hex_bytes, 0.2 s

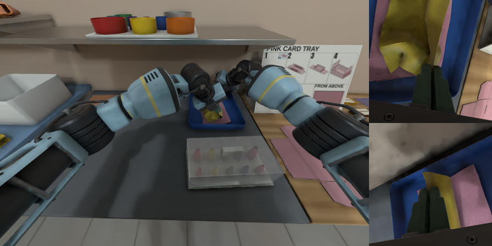R 159 325 602, -40 68 61, 86 51 -1, 2. L 140 322 414, 53 79 32, 83 -56 0, 2. Base. Head 2 44. Camera 393, 0 70 72, 100 0 0

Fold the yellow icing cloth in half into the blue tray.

7DC8A48206FB7FF733F637BF82E8B089B815844FFF800800800800800
